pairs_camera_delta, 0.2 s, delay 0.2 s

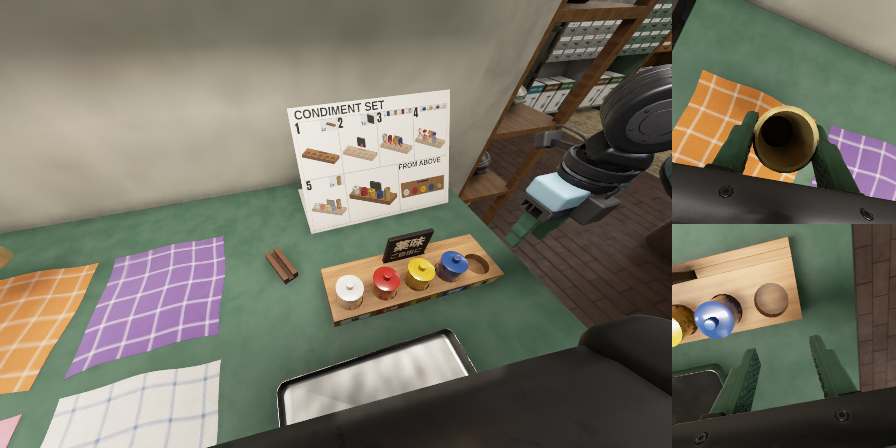R 332 19 389, 1 66 75, 96 -21 18, 48. L -627 14 352, -21 28 94, 90 -32 29, 49. Base. Head -12 48. Camera 463, 0 -67 -74

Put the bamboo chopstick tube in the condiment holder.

R: position x=+0 y=+0 z=+0 | L: position x=+26 y=+3 z=-14 rotation rx=-0.5 ry=+3.4 rz=+3.0 grip=-4 | base forward=+0 left=+0 turn_left=+0.0
